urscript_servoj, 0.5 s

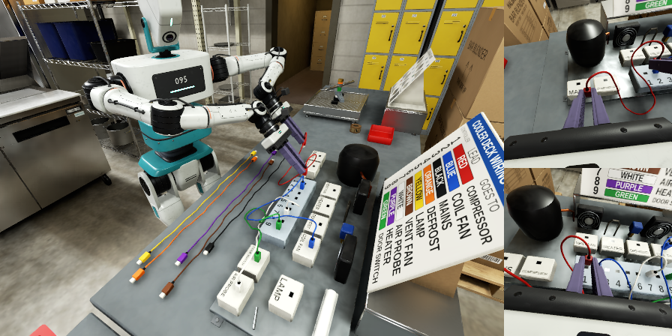R joints 86 -9 -100 74 44 -67 81, 580 172 115, 68 20 -71, 28 -96 0, 15. L joints 105 74 -121 139 34 -75 94, 463 332 130, 67 20 -71, 29 -96 0, 15. Torso joints 389. Base. Camera 971 -449 599, -60 58 -55, 71 71 -3
servoj([1.5043, -0.1652, -1.7439, 1.2861, 0.7625, -1.1684, 1.4154]) # right
rq_move(226) # right
servoj([1.8317, 1.2985, -2.1140, 2.4336, 0.5849, -1.3035, 1.6458]) # left
rq_move(226) # left
set_torso([0.389])
set_base([0.000, 0.000, 0.0000])

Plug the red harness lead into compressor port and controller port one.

servoj([1.4830, -0.1757, -1.7543, 1.2480, 0.7511, -1.1418, 1.4066]) # right
rq_move(255) # right
servoj([1.8411, 1.2991, -2.1161, 2.4352, 0.5931, -1.3056, 1.6401]) # left
rq_move(255) # left
set_torso([0.388])
